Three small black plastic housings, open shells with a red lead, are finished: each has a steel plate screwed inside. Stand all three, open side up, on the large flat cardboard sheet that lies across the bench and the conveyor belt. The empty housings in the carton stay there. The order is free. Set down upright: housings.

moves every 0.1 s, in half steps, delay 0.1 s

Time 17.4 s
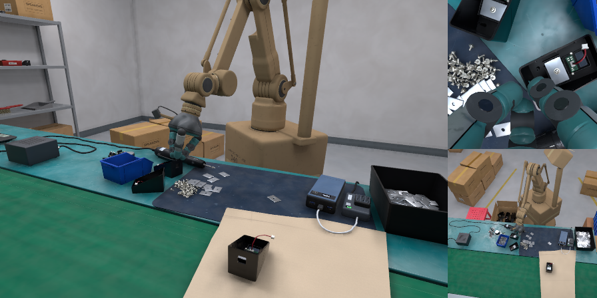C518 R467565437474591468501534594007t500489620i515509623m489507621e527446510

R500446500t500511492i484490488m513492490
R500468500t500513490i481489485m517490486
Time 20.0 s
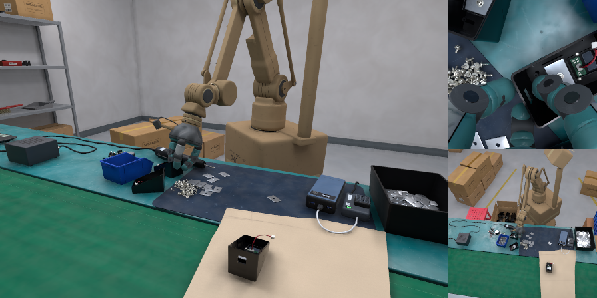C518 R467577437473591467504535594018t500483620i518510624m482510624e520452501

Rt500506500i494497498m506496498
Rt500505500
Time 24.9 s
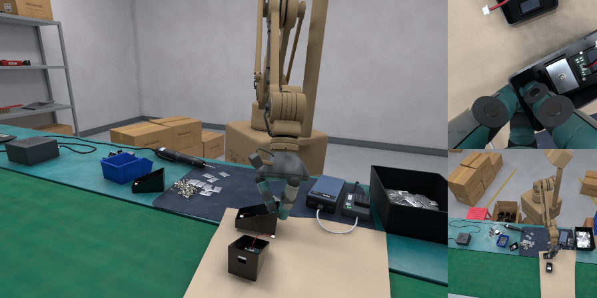C518 R531576370493590457471539587000t500491619i510506620m493504618e544465474

R500500500t500505497i494497496m507496494
Rt500494500i503502499m496503500
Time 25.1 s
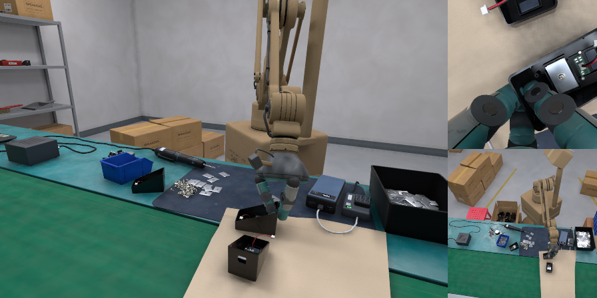C518 R531576369493590457471539587000t500490619i510506620m493504618e544465474

Rt500486501i510506500m490506500
Ri512507500m486508502
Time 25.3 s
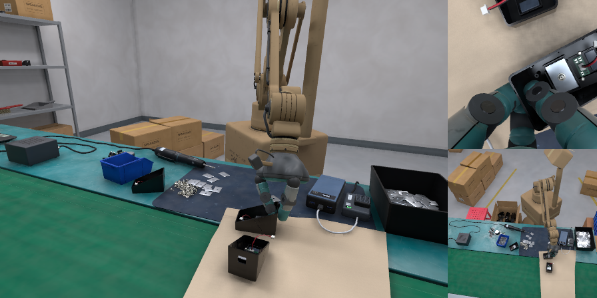C518 R531576369493590457471539587004t500486619i512507620m491505618e544465474

Rt500487501i515509501m486508502
Rt500495500i507504500m491505502
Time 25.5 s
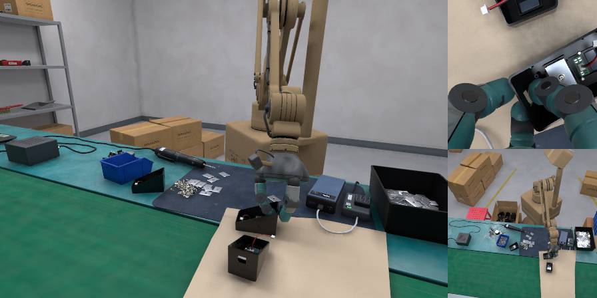C518 R531576369493590457471539587022t500478620i519511620m483510619e544465474

Ri502501500
Rm499501500
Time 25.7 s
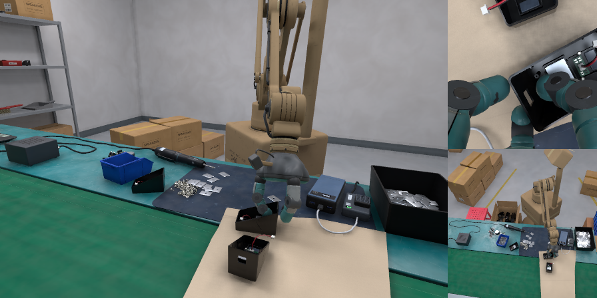C518 R531576369493590457471539587028t500476620i522513620m479512620e544465474

hold
hold
R500478500
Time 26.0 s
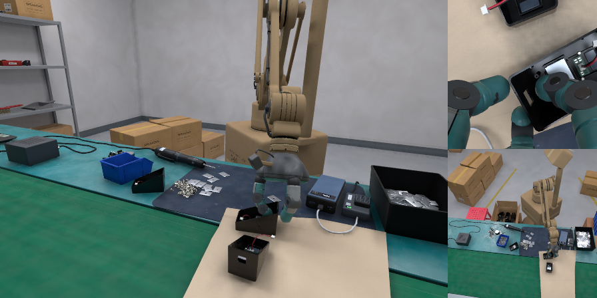C518 R531576369493590457471539587028t500476620i521512620m479512620e544465474

R498454501t500498500i501501500m499501500
R496432506501494502500t500496500i503502500m496502500
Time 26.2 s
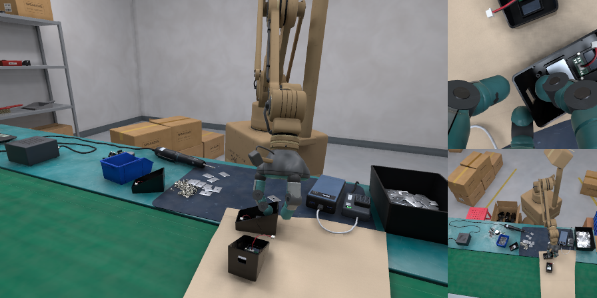C518 R531571369493590457471539587028t500476620i521512620m479512620e544463476

R489420509503490501500
R469424524503486501500
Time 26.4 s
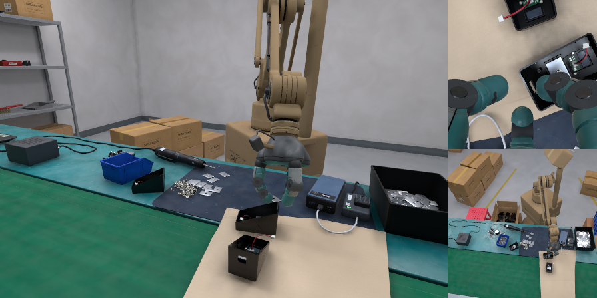C518 R530563370494591458468538587033t500473620i523513620m477513619e544458481

R446436537503484501500
R427460549503486501500
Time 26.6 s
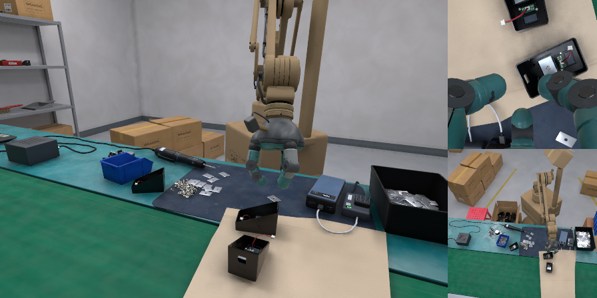C518 R525555374496591459462537585035t500472620i524514620m476514620e542454487

R420482557503488503500
R416494558503488503500
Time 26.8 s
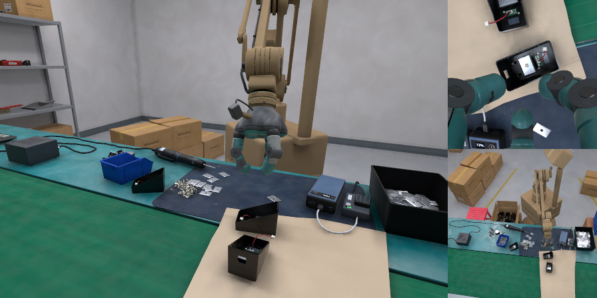C518 R516553380497591460458536583036t500472620i524514620m475514620e539452491

R418498559503488501500
R418500558503488501500
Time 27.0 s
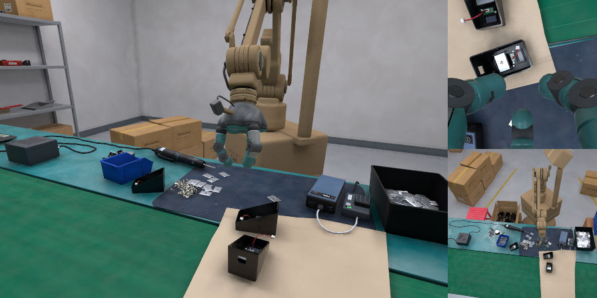C518 R507553387499592460454535582036t500472620i524514620m475514620e536451494

R416500558501490502500
R417500560501490502500
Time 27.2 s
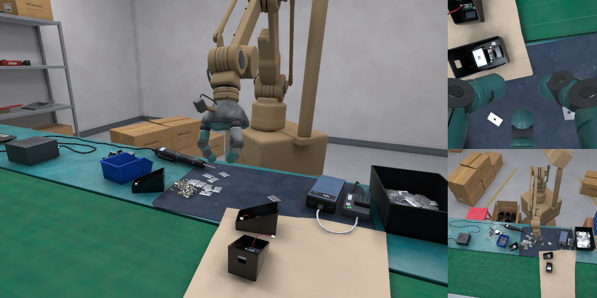C518 R497553393500592460450534580036t500472620i524514620m475514620e533450497

R418500559498490501500
R418502558498492501500
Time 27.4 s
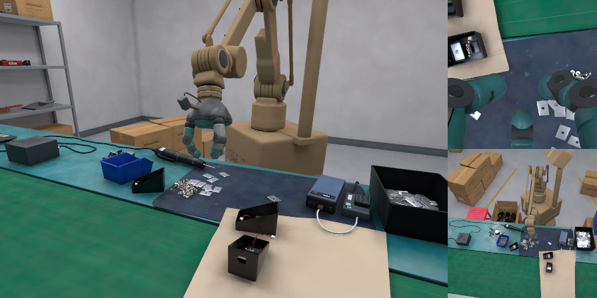C518 R488553400501592460447535577036t500472620i524514620m475514620e530449500

R418504558499492503500
R421510556497492503500
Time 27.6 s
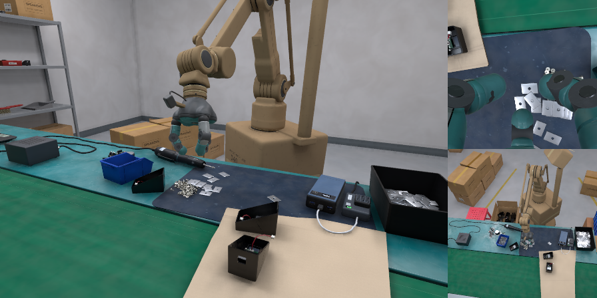C518 R477554408502591459443535575036t500472620i524514620m475514620e527449502

R428518551497492503500
R440524544497492503500
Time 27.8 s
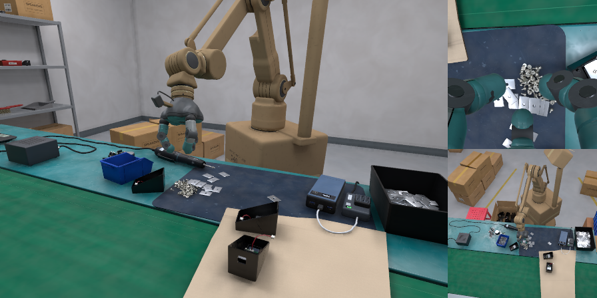C518 R469556413503591458441536572036t500472620i524514620m475514620e523450503

R452530535496492502500
R465530525498496501500
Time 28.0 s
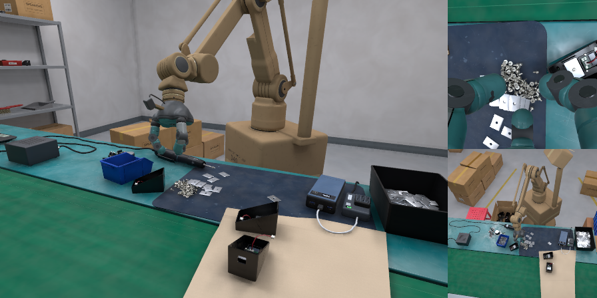C518 R465559416503590456439536570036t500472620i524514620m475514620e519451503

R476526516
R489514509
